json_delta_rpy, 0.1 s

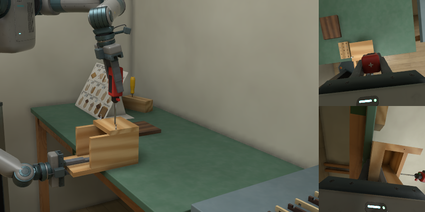R 447 -195 10, 81 59 0, 1 0 100, 18. L 547 -205 316, 19 15 -97, 61 -79 -1, 42. Base. Camera 813 -1563 599, -8 97 -25, 100 9 3

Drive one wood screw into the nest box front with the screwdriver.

{"right": {"position": {"x": -0.3, "y": 0.0, "z": 0.3}, "grip": 0.00}, "left": {"position": {"x": -0.3, "y": 0.1, "z": 0.2}, "grip": 0.24}, "base": {"forward": -0.3, "left": 0.2, "turn_left": 0.0}}
